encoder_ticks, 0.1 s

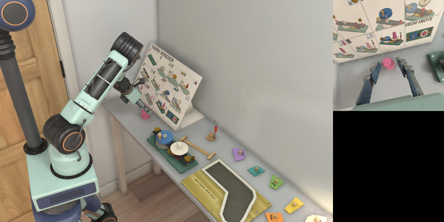R joints -22 53 39 110 78 -43 117, 441 404 64, 48 14 -86, 28 -96 0, 58. Torso joints 382. Base. Camera 23 -921 1176, 29 72 -63, 93 -38 0
1799,2654,2491,3300,2931,1563,3383,58,382,0,0,2048

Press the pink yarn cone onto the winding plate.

1799,2654,2491,3301,2931,1564,3383,58,382,0,0,2048
